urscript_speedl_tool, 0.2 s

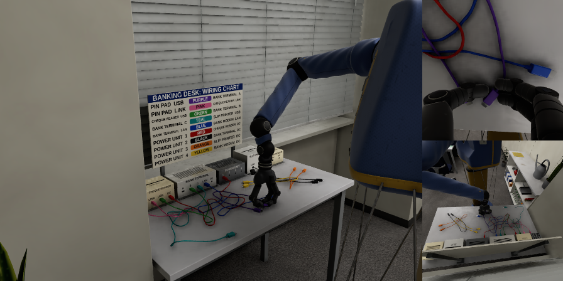R 223 719 1341, -2 100 -7, 82 5 57, 12, tips 0 -18 158, 15 13 156, -15 20 160. Camera 721, -1 29 96, 100 2 0

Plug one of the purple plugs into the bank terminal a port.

speedl(in_tool([0.000, -0.002, 0.000, 0.00, 0.00, 0.00]), a=5)
rq_move(205)
set_thumb([0.000, -0.010, 0.001])
set_index([0.000, 0.023, 0.005])
set_middle([0.000, 0.007, 0.000])
